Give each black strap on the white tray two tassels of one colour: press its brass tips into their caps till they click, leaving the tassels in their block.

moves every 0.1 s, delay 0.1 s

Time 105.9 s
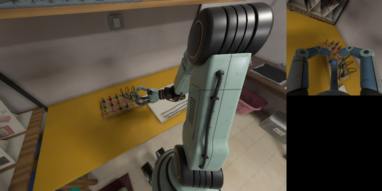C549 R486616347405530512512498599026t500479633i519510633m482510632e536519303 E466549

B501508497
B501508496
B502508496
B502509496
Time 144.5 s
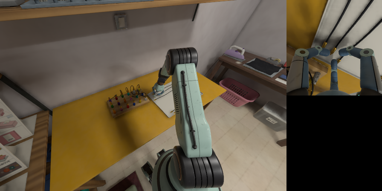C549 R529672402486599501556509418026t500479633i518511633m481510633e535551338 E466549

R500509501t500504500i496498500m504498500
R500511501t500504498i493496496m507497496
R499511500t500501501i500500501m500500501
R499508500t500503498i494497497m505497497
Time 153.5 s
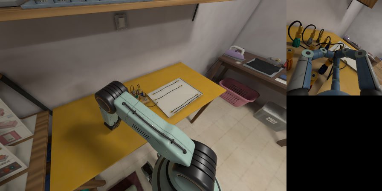C549 R479654373558497582582497442004t500490632i509506632m497508632e468574311 E466549

hold
hold
R500501500i481488483m514488484
R500498500t500508493i488492489m507492490
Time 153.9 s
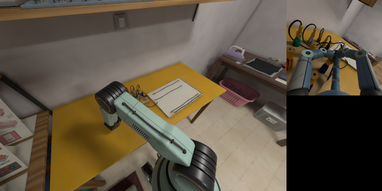C549 R479654373558497582582499442004t500490632i509506632m497508632e468574311 E466549

R500498500t500497499i501499497m495499498
R500498500t500490501i509503500m487504501
Rt500489502i511504501m487504502
Rt500490501m487502502
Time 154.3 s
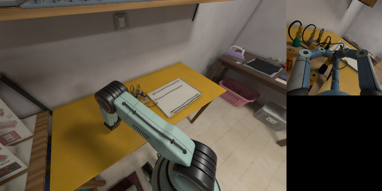C549 R479653373558497582582498442013t500484632i512507631m490510631e468573311 E466549

Rt500497500i504502501m494500501
hold
hold
R498488497
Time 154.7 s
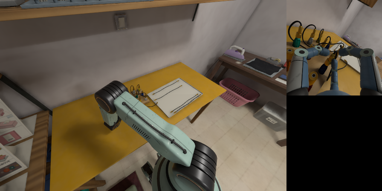C549 R479653373558497582582498442027t500478632i518510633m482511633e468573311 E466549

R496474494
R495462492
R496453493499499502500
R511451500496493511500
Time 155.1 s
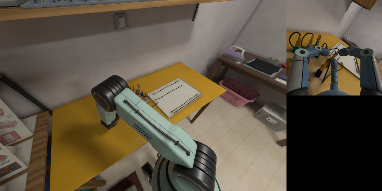C549 R477638370557499582582499443026t500479632i518510633m482511633e472558306 E466549

R529457508492487522500
R541472513489488529500
R545486516487491533500
R545494518486494535500
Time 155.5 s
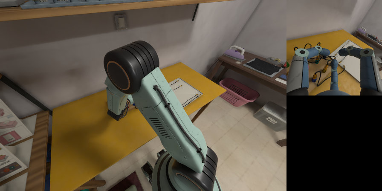C549 R490626375539525589587522456026t500479632i518510633m482511633e491534301 E466549

R543499517485498534500
R540505516484501532500
R537511516482502530500
R533519515479503526500
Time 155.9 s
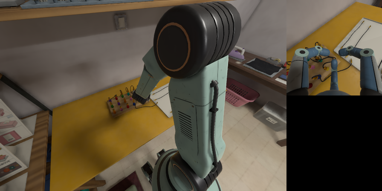C549 R510628383512562578565554447026t500479632i518510633m482511633e522516293 E466549

R529525514476504523500
R525533512472504519500
R521539511469503516500
R516546510466502512500
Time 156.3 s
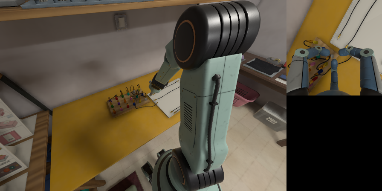C549 R520640388495585552548548426026t500479632i518510633m482511633e528518300 E466549

R514551507464501506500
R510552505467501501500
R506549503474500499500
R503540501484499499500
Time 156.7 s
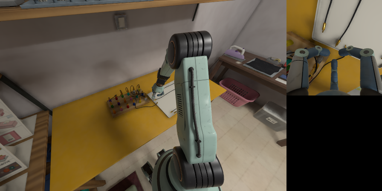C549 R525665389489599501543506410026t500479632i518510633m482511633e532540329 E466549

R500529500493499499500
R499515499
hold
hold
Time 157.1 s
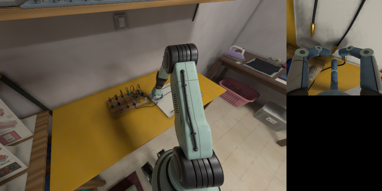C549 R526673389490599495544500410026t500479632i518510633m482511633e532546335 E466549

hold
R503502502500499500500t500502499i498499499m502499499
R507506503500498500500t500507497i491495495m509495495
R505508502501498500500t500502499i497499498m503498498
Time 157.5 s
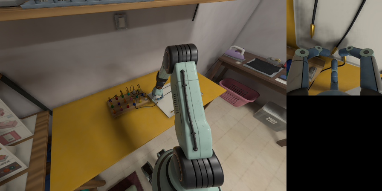C549 R527674390490599495546500411021t500481631i516509631m484509631e532547336 E466549

R502509500t500507497i491495495m509495495
R500508499t500499501i500500501m500500501
R500506500t500505498i493496497m507496497
Rt500499501i501500502m499500502
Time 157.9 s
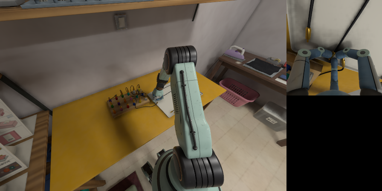C549 R528677390490599496546501411011t500485630i511506629m489506629e532549337 E466549

Rt500501500i499499500m501499500
Rt500503500i498498500m502498500
Ri498499500m501498500
hold
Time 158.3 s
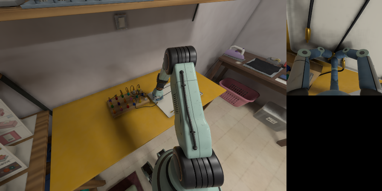C549 R527678390490599496546501411010t500485631i510506630m490506630e532549337 E466549

Rt500505497i496497497m504496497
R500502500t500506497i494496496m506495497
Rt500507497m506495496
R500502499t500507496i493495495m506494496
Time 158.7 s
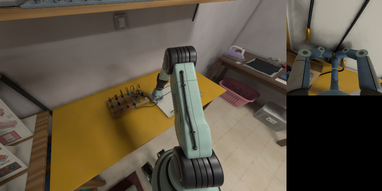C549 R527678390490599496546501411008t500485631i509506630m492507630e532549337 E466549

R500503499t500508495
Rt500508495i493494494m504493496
R500502500
Rt500509495i494493494m504492496
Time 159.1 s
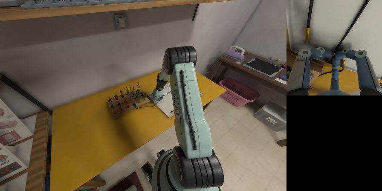C549 R527678390490599496546501411006t500486631i507506630m494506629e532549337 E466549

Rt500510494i493492493m505492495
hold
Rt500511493i492491492m505490494
hold
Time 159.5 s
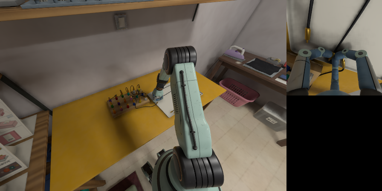C549 R527678390490599496546501411006t500486631i507506630m494507629e532549337 E466549

R499503500t500512492i491490491m506489493
hold
Rt500513491i490489490m507488492
hold
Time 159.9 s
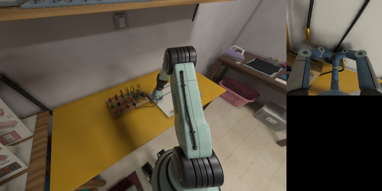C549 R527678390490599496546501411005t500486631i507506630m494506629e532549337 E466549

hold
hold
R500498500
R500489500
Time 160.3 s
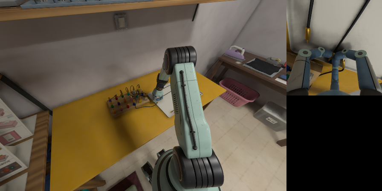C549 R527677390490599495546501411005t500486632i507506630m494506629e532549337 E466549

R500477500501499500500
R499462499507495498500
R499450498515489495500i491489490m506488492
R499445497522483492500
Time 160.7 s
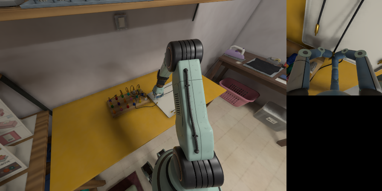C549 R527662390493600506554509416005t500485632i507506630m494506630e531537326 E466549

R499443497527479490500
R499446497528477489500
R498450498528477489500
R496453499528477490500i492489490m505488493
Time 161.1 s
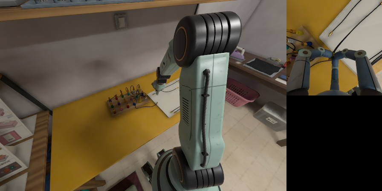C549 R527641390500591541577526442005t500485632i507506630m494506630e530522308 E466549

R494457500527477490500
R491460503527477491500
R487463505526478492500
R480465508526478492500
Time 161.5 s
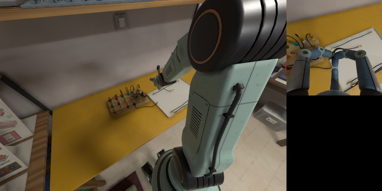C549 R523619392490564576596528490005t500485632i507506630m494506630e532512288 E466549

R475468510527477493500
R469474513527476494500t500514490i493489491m504487493
R464484516525476495500
R463506517521476497500
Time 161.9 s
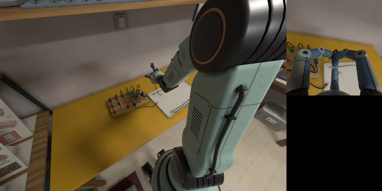C549 R509606397466534588594512532005t500485632i507505630m494506630e531514292 E466549

R467529516517477500500
R477547512513480502500
R488555507509484503500m503487494
R495554504505489503500
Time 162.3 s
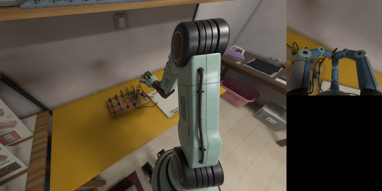C549 R498620401443518580582504558005t500485632i507505630m494506630e531526313 E466549

R498546502502493503500
R499536501
R500527501
R500515500t500514489i494489491m502487494
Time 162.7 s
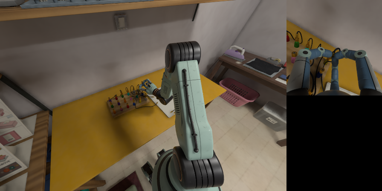C549 R496638402435514575576505565005t500485632i507505630m494506630e532544333 E466549

R501505500500500500500
hold
hold
hold
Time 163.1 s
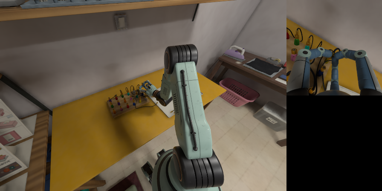C549 R496640402435513575576504565005t500485632i507505630m494506630e532547335 E466549

hold
Ri495488491
hold
hold
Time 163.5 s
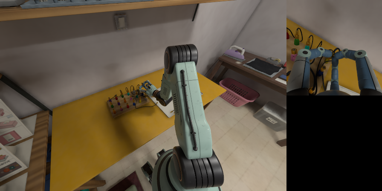C549 R496640402435513575576504565005t500485632i507505630m494506630e532547335 E466549

hold
hold
R500506501501500501500
R501512503502499502500i495487491m501488495
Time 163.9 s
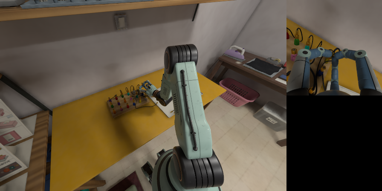C549 R496640402435513575576504565005t500485632i507505630m494506630e532547335 E466549

R501518503
R500519501501500500500
R499516499
R500510500
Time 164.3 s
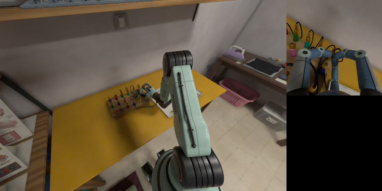C549 R496648403435511575575504565005t500485632i507505630m494506630e532555340 E466549

R501506500
hold
hold
hold
